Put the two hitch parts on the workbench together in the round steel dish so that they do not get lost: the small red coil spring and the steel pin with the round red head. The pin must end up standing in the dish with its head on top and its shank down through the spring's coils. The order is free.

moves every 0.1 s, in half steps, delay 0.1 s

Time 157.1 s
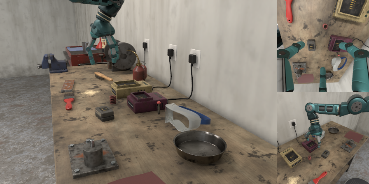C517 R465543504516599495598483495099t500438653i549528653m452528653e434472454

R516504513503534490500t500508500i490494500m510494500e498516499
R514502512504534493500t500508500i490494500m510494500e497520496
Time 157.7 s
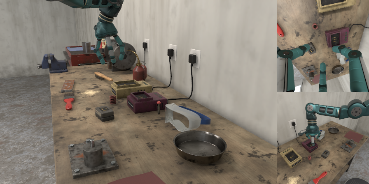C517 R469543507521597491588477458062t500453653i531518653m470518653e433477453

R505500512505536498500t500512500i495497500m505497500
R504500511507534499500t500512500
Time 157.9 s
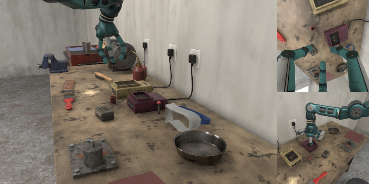C517 R470543508521597490581477446052t500461653i528516653m472516653e432479452

R503496513509534500500t500512496i482490493m517490493
R499500511508534502500t500503500i499499500m501500500
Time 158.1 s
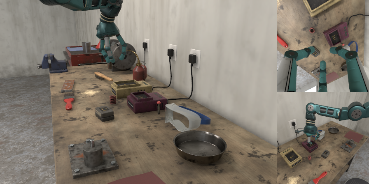C517 R470543510519598490574479436041t500469652i524514652m476514652e432482452

R497498514508534502500t500506499i495497498m505497498
R495496513509534504500t500499502i508504503m492504503
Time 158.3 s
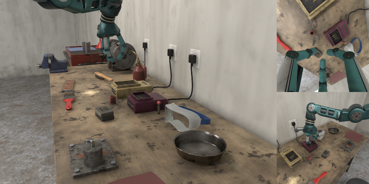C517 R470543511517598490565481427035t500470652i521512651m479512651e431484451

R495496515509532504500
R495496513511532505500
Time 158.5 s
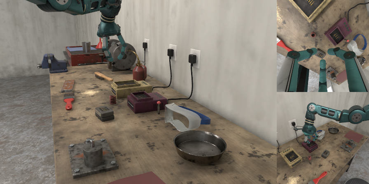C517 R469542513514599492556485419039t500471652i524514652m476514652e431486450

R493494514511530505500t500499500
R493494514510528507500
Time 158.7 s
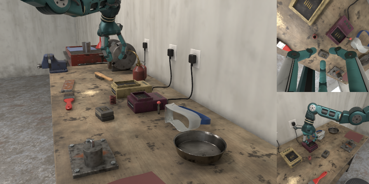C517 R468542514512599494547489412042t500470653i525515653m475515653e430488450

R490494515510528507500
R490494515511526510500
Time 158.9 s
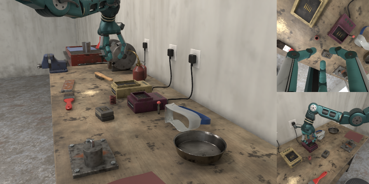C517 R467541516508600497538494408043t500470653i525515653m474515653e430490449

R491494513511524510500
R493490514512524508500
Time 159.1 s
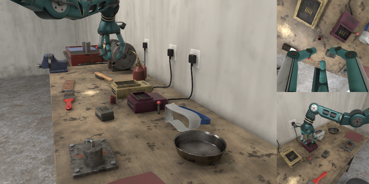C517 R466541518504600500530499405043t500470653i525515653m474515653e429491449

R493494510508518506500
hold
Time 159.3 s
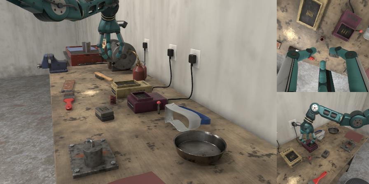C517 R465540519502600503523502403043t500470653i525515653m474515653e429493448

hold
hold
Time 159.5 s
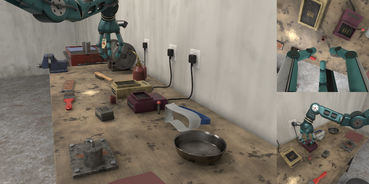C517 R465540519502600503522503403043t500470653i525515653m474515653e429493448

R500504500
R500512500e500512500
R500526500e500526500
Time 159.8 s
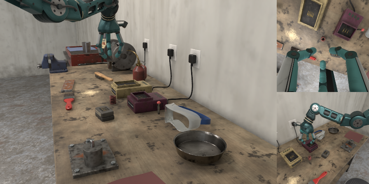C517 R465540519502600503522503403043t500470653i525515653m474515653e429494448

R500538500e500538500
R502548501e500542500
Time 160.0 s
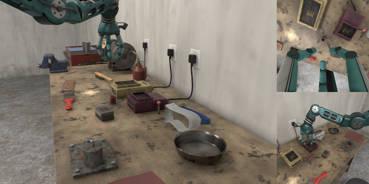C517 R465544519502600503522503403043t500470653i525515653m474515653e429498448

R500552500e500546500
R501548498e500546500
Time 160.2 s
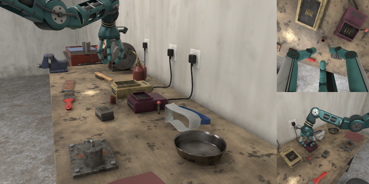C517 R465549519502600503522503403043t500470653i525515653m474515653e429502448

R500544500e500544500
R500542500e500542500
